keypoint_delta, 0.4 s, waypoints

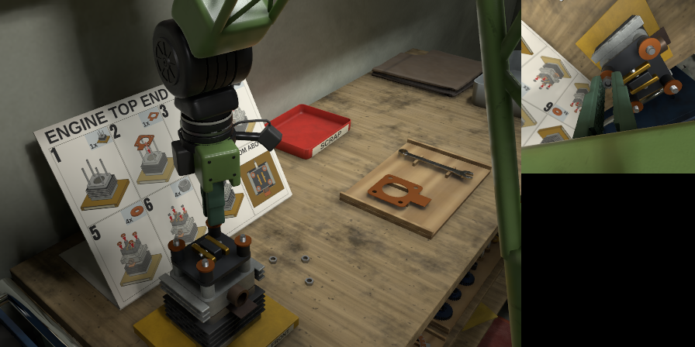R -69 440 569, 0 100 0, 36 0 -93, 12. Base. Camera 614, -1 54 84, 100 1 0

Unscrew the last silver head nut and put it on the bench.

R499501499495500481506500520 B500500500
